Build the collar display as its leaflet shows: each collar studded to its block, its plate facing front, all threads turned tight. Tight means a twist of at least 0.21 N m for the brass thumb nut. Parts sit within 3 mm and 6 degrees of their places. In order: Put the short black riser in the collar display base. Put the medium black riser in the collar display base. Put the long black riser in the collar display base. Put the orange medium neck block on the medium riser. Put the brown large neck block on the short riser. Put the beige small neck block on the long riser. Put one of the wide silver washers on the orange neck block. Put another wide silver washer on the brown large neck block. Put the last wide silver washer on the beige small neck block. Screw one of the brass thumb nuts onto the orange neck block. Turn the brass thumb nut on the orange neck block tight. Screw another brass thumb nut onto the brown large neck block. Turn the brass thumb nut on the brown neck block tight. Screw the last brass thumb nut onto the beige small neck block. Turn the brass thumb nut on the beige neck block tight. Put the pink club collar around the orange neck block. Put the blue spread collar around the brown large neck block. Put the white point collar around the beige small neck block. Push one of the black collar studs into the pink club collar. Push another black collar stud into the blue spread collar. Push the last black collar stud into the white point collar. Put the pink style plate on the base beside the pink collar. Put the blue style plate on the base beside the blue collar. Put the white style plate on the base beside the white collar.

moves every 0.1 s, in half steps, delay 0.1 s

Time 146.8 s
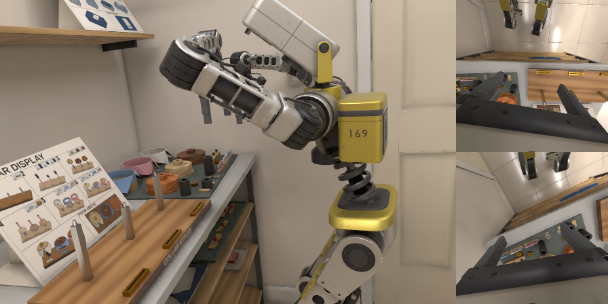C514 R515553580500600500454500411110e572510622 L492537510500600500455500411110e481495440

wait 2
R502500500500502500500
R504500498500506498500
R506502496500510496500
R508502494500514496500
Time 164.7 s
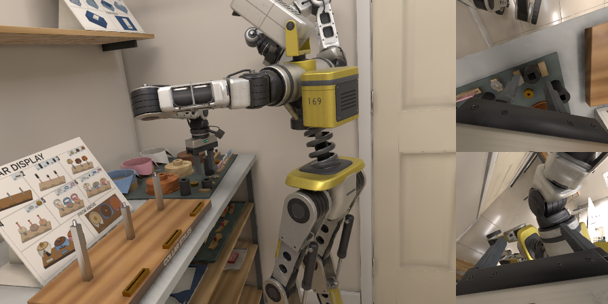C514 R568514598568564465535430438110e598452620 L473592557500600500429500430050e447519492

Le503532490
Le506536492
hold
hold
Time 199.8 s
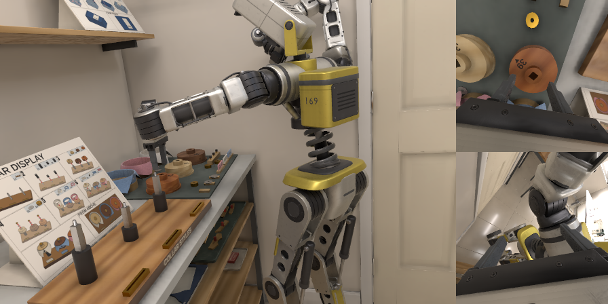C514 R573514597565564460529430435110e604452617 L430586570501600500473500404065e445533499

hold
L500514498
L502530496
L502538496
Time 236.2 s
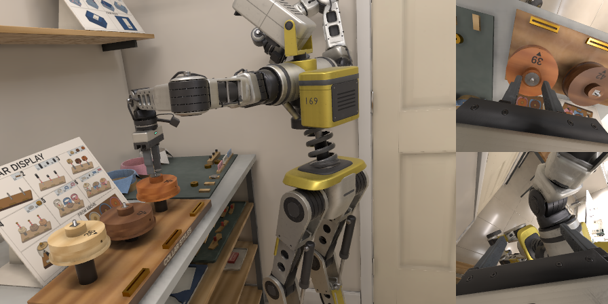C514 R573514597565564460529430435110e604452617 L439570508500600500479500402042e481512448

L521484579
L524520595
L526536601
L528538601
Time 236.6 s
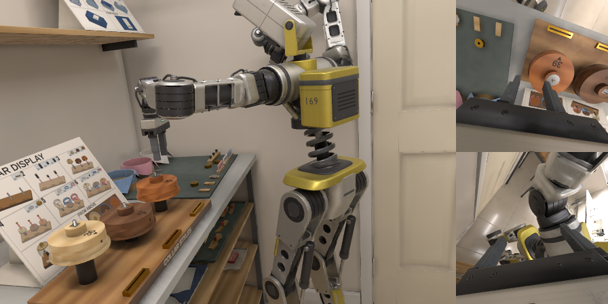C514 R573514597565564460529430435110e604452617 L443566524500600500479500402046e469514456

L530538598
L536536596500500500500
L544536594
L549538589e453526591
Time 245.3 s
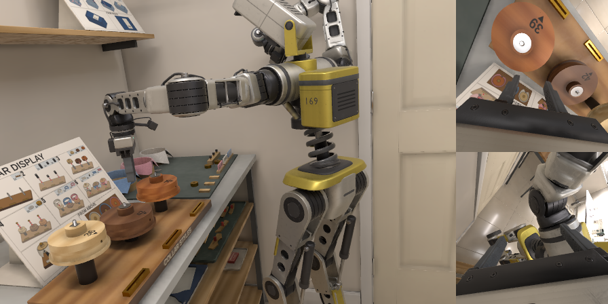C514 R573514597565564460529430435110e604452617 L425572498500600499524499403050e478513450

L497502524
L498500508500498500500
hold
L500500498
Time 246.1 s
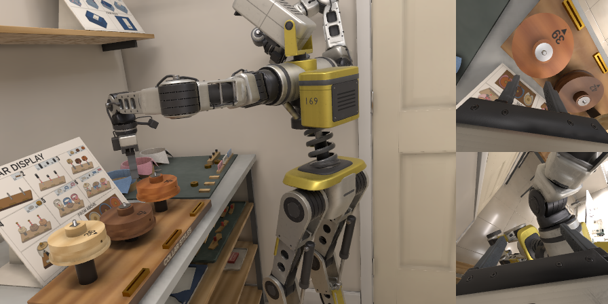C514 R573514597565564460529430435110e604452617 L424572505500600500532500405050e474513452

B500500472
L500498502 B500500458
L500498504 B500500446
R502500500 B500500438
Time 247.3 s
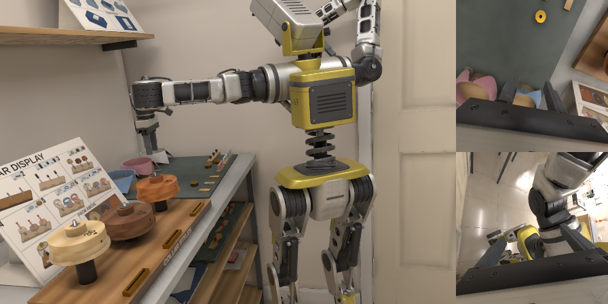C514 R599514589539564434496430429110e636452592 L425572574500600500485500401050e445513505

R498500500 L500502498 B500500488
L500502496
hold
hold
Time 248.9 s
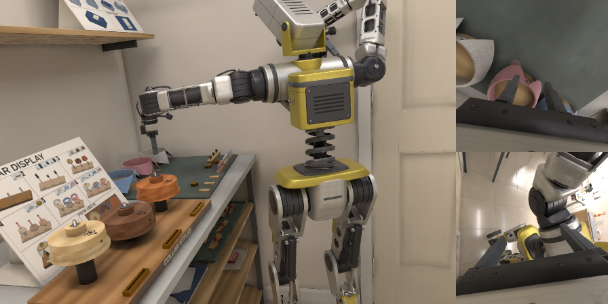C514 R601514587536565433493430429110e638452589 L415585622501600499526499404050e438525554

L491538521
L496526502
hold
hold
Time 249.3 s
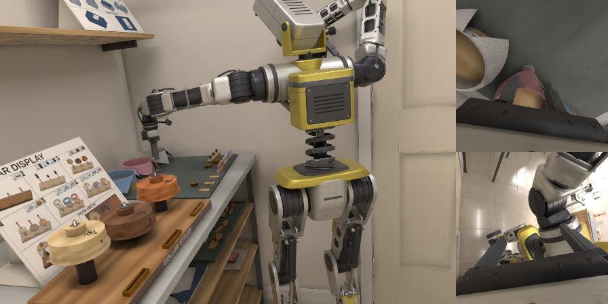C514 R601514587536564433493430429110e638452589 L413593629500600500534500406050e440527563

L500500500
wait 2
L506512508
L511524515
L509534514
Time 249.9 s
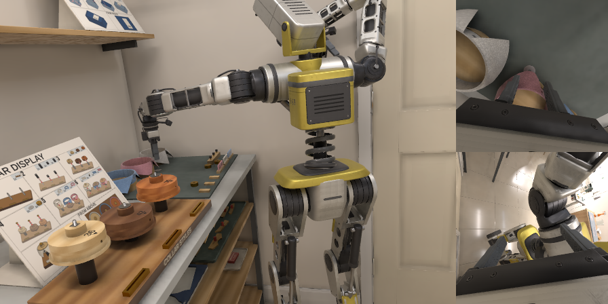C514 R601514587536564433493430429110e638452589 L413594630500600500534500406050e440528564

L502538508
L502540504
L500540502
L500538500
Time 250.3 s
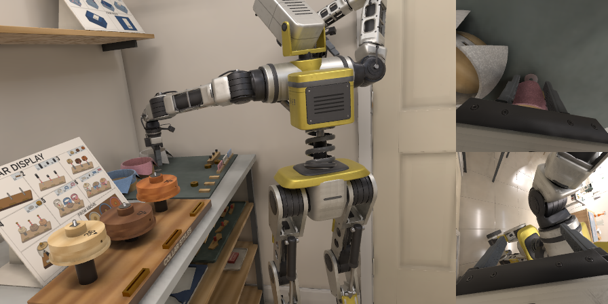C514 R601514587536564433493430429110e638452589 L414602632500600500534500406050e442531567

L500530500
L500516500
L500504500
L500502500500500500460
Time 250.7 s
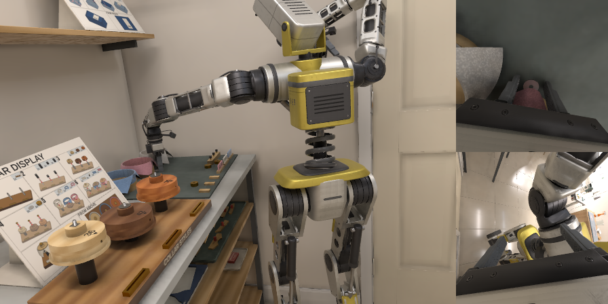C514 R601514587536564433493430429110e638452589 L414608632500600500534500406050e443534569

L500502500500500500460
L500502500500500500460
L500502498500500500490
L502502500500500500490
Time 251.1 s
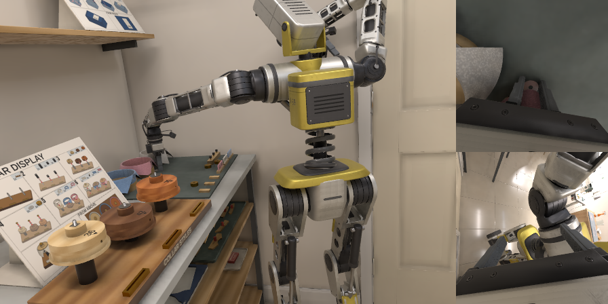C514 R601514587536564433493430429110e638452589 L414608632500600500534500406029e443534569

L512500505500498500490
L527498510
L527482510
L518462507
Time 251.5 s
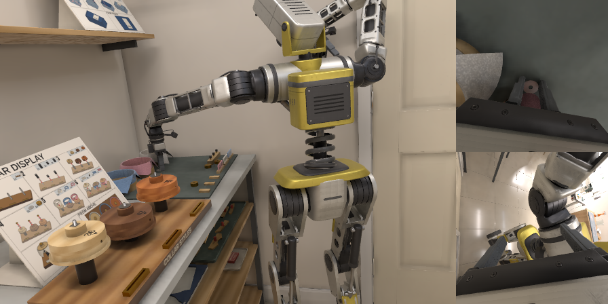C514 R601514587536564433493430429110e638452589 L417608633500600500535500406029e443534568

L510436497
L503418480500502498500
L503426452500504498500
L504444426500504500500
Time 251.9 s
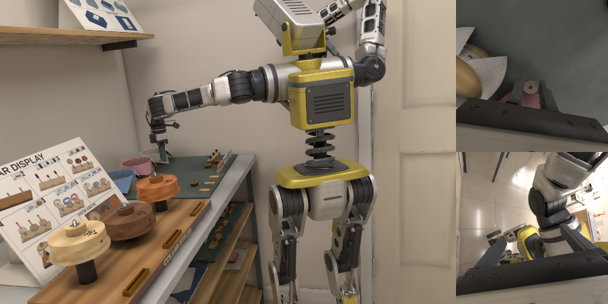C514 R601514587536564433493430429110e638452589 L420595632500600500534500406029e440529563

L505460410500504500500
L504470404498506498500
L506474401498506498500
L506474401498506498500
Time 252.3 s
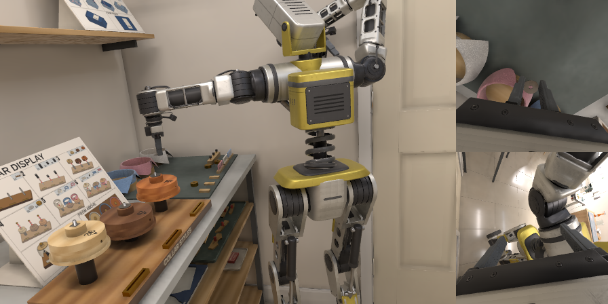C514 R601514587536564433493430429110e638452589 L420585613500600500530501405029e437522543

L504474402500506498500
L504472404e519474409
L504472404500504500500
L506474403498506500500
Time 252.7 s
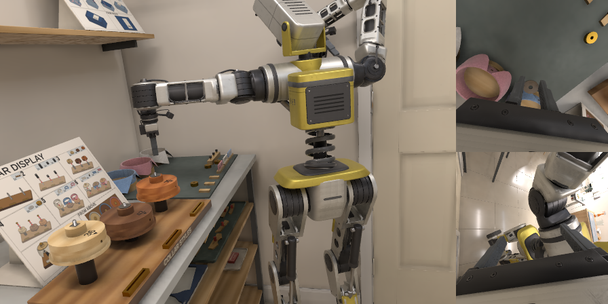C514 R601514587536564433493430429110e638452589 L421579592500600501527501404029e439515522

L506474403498506498500
L505474410500506498500
L504480430e537490442
L501488452498502500500e524498465
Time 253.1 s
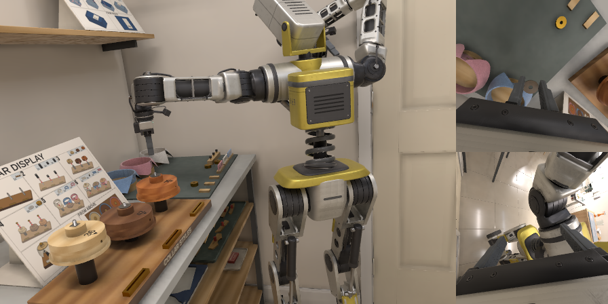C514 R601514587536564433493430429110e638452589 L422573571500600501523500403029e448510504

L501494476
hold
hold
hold
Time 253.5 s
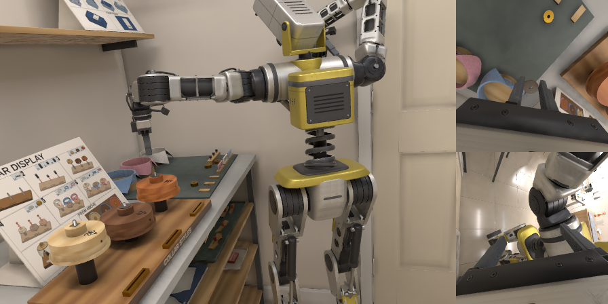C514 R601514587536564433493430429110e638452589 L423571564500600500522500402029e451510499

B500500504
B500500515
B500500530
L498500498 B500500545
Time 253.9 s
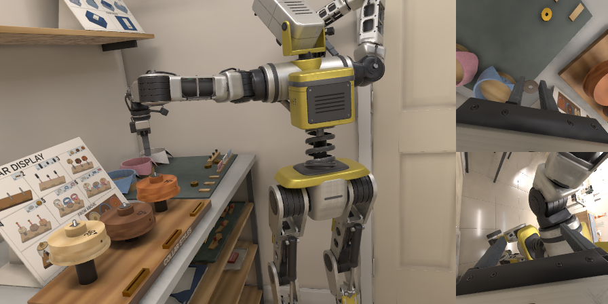C514 R600514588538564434495430429110e637452590 L422571560500600500525500403029e452510497

R498500500 B500500557
L500500498 B500500565
L500500498 B500500568
B500500568
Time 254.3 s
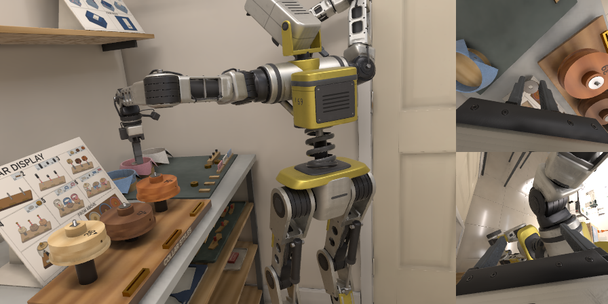C514 R590514593549564442508430429110e628452601 L420571533500600500542500409029e460510478

B500500565
B500500557
B500500546
L500500502 B500500532
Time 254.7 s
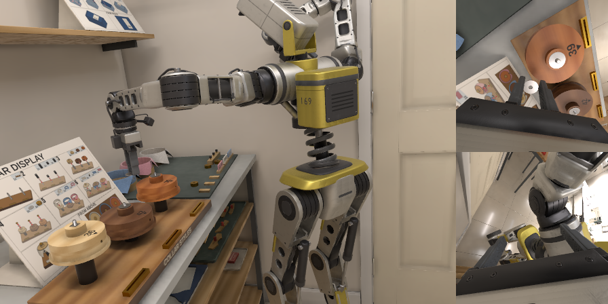C514 R580514596560564452521430432110e614452612 L424571506500600500558500418029e475510458

B500500516
R502500500 L500500504
hold
hold
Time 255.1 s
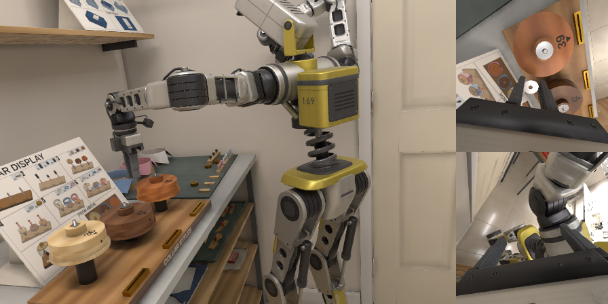C514 R577514597562564455524430433110e610452614 L426571500500600500561500421029e479510452

hold
L500500496
L499496478
L495492454500502500500
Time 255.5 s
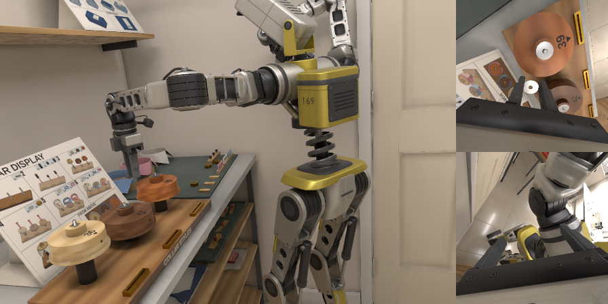C514 R577514597561564455524430433110e610452614 L425571499500600500561500421029e479510452

L492488424500504500500
L488484403500506500500
L488482393500506500500
L488482393500506500500e531500488
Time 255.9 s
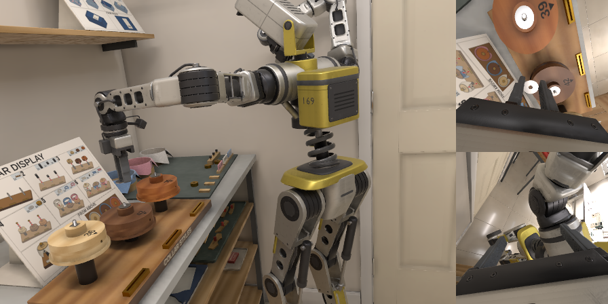C514 R577514597561564455524430433110e610452614 L423568481500600500559500419029e486508449

L490482392498506500500e525504491
L488484393498504500500
L488484393498504500500
L488482393498506500500
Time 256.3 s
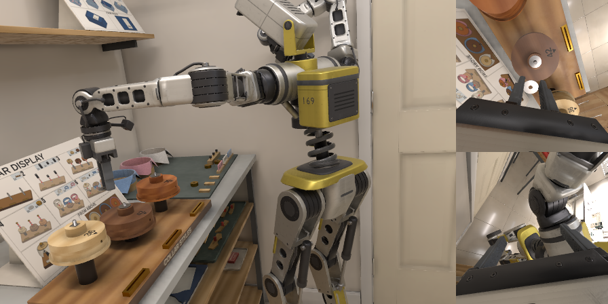C514 R577514597561564455524430433110e610452614 L420564458500600500555500417029e491508447

L488482393498506500500
L488484393498506500500
L488484395498506500500
L488490405498506500500
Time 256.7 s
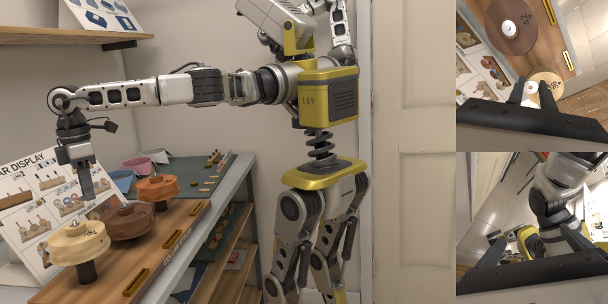C514 R577514597561564455524430433110e610452614 L418561434501600500552500414029e489508448

L490512438
L494530474
L498524496
L500508500
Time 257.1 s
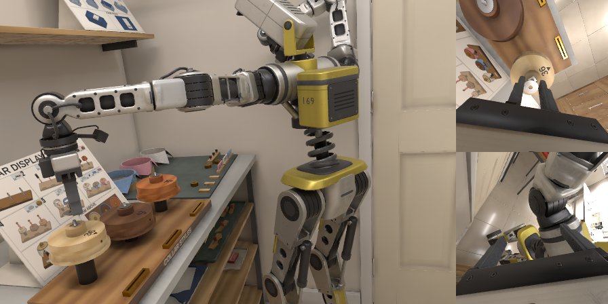C514 R577514597561564455524430433110e610452614 L416564423501600499550499413029e483510451

hold
hold
hold
L502508498
L504518496
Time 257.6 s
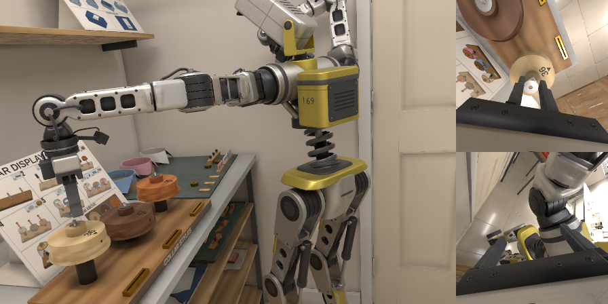C514 R577514597561564455524430433110e610452614 L416564423500600499550499413029e483511451

L504520496
L502516498
hold
L500502500
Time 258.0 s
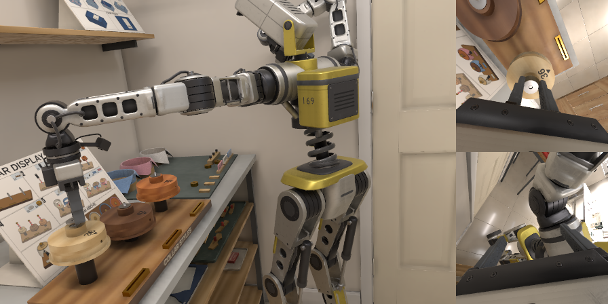C514 R577514597561564455524430433110e610452614 L417568422500600499550499413029e483512450

hold
hold
L500506500
L500512500
hold
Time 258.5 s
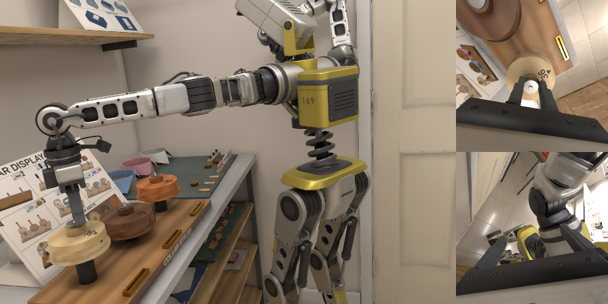C514 R577514597561564455524430433110e610452614 L417569422501600499550499413029e483513450

L498502500502500500513
hold
hold
hold
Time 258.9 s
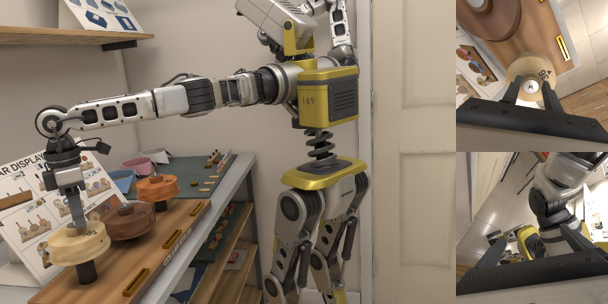C514 R577514597561564455524430433110e610452614 L417570422501600500550500413042e483513450

L500496502
L500478502
L502460506
L510462537498504500500
L516472573500508500500
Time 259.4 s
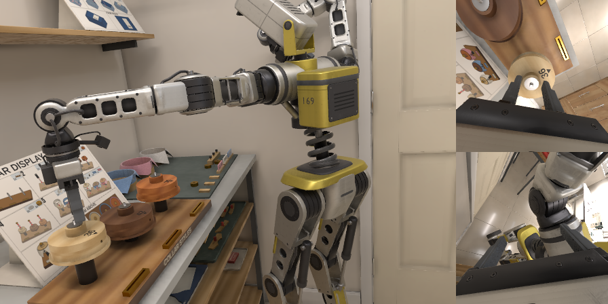C514 R577514597562564455524430433110e610452614 L417565423501600500550500413042e483511450

L522486595500510500500
L522500605500510500495
L522506607502510500500
L522506607502510500500
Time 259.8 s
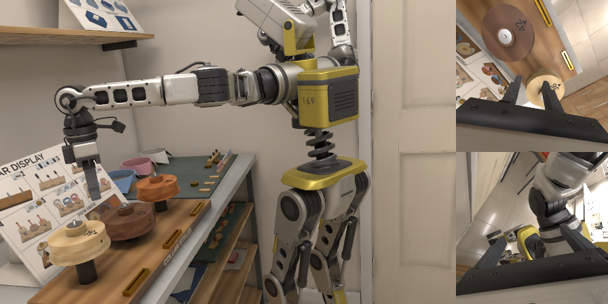C514 R577514597562564455524430433110e610452614 L421561442500600499544499410037e493508447

L522504607502510500500
L522504607502510500500
L522506607502510500500
L522506607502510500500
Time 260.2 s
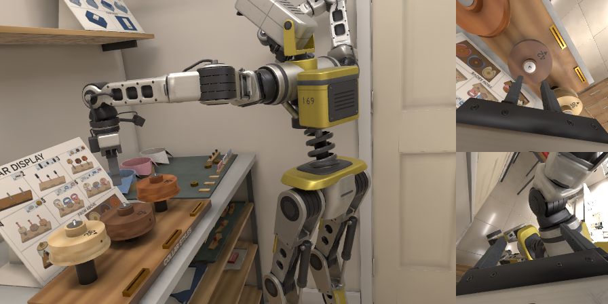C514 R577514597562564455524430433110e610452614 L427562465500600499537499407037e496507446

L522506607502510498500e476506505
L522506607502510498500
L520506607502510500500
L522504605500510500500
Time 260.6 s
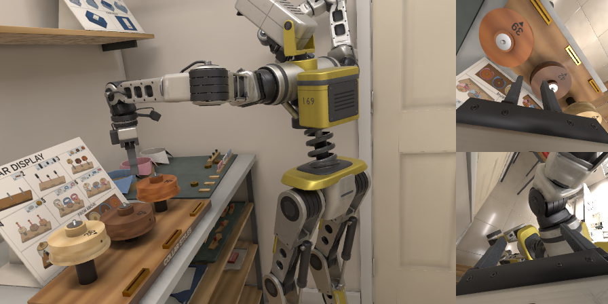C514 R577514597562564455524430433110e610452614 L432564488500600499530499405037e491508448

L522504605500510500500
L522506605502510500500
L522510605502510500500e430516538
L522512605502510500500e425524546
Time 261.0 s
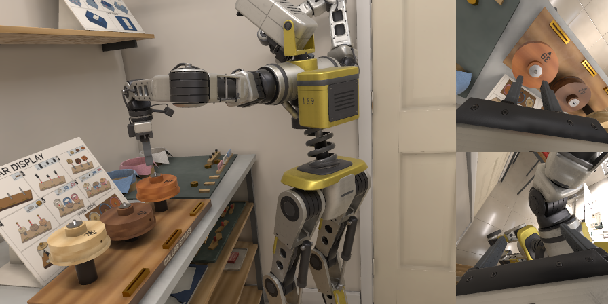C514 R577514597562564455524430433110e610452614 L437565511500600499522499403037e479508453

L522516605502510500500
L524520603500510500500
L528524601500510500500
L530524598502510500500
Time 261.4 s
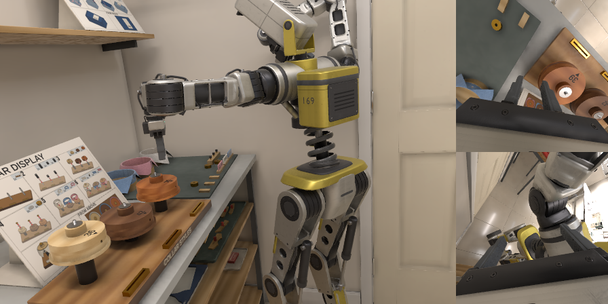C514 R577514597561565455524430433110e610452614 L442568534500600499515499401037e462513465

L532522598502510500500
L536522600500510500500
L536524600500510500500
L536524598502508500500
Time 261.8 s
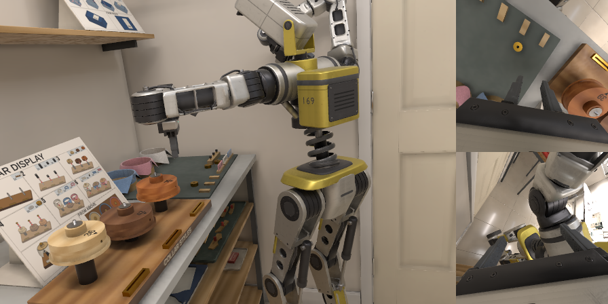C514 R577514597561565455524430433110e610452614 L450574556500600499507499400037e448520485

L536522596502510500500
L536522598502510500500e480524605
L536524598500510500500
L536522598500510500500
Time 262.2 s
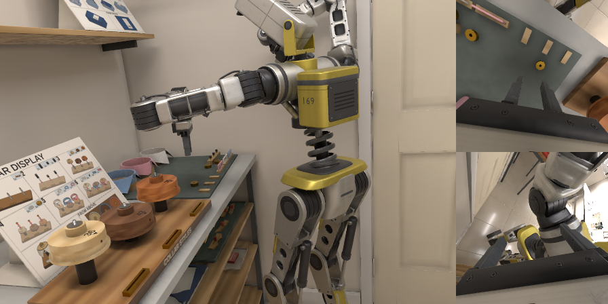C514 R577514597562564455524430433110e610452614 L458579578500600500500500400037e442528508

L538522598502510500500
L536524598502510500500
L536524598502510500500
L536522598502510500500
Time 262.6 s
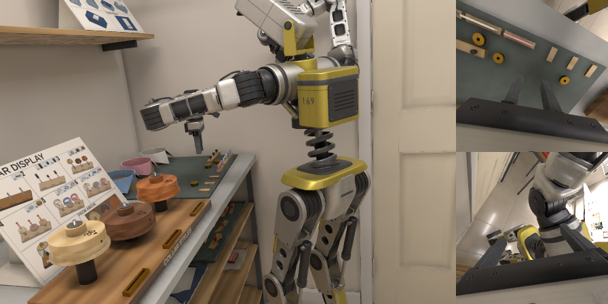C514 R577514597562565455524430433110e610452614 L466584600500600499493499400037e443533532

L536522598500510502500
L536522598500510502500
L534524596502510500500e549502585
L529528586502508500500
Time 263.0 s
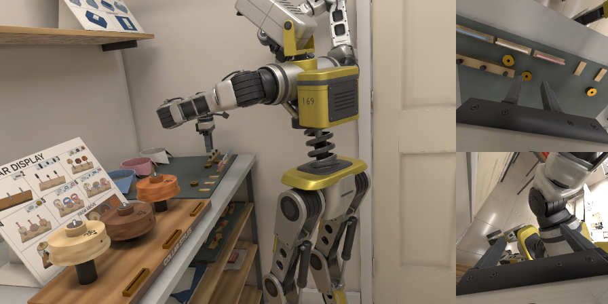C514 R577514597562564455524430433110e610452614 L475589621500600499485499401037e452536553

L517534553
L505538520502502500500
L498526502
hold
